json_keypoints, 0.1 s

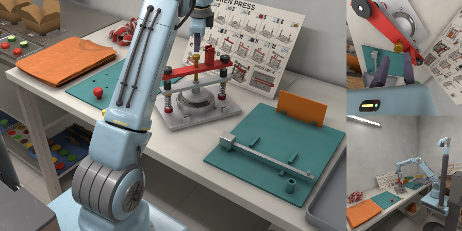R 612 184 1091, 0 4 -100, 86 51 2, 32. Base. Camera -248 -421 1580, 62 51 -59, 63 -78 -2
{"arm": {"points": [612.2, 179.8, 1210.9, 589.6, 170.8, 1090.6, 634.2, 197.6, 1091.4]}, "base": [0.0, 0.0, 0.000]}

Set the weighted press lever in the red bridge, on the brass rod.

{"arm": {"points": [608.7, 164.2, 1225.9, 590.7, 154.5, 1105.6, 624.7, 182.5, 1106.4]}, "base": [0.0, -0.1, 0.000]}
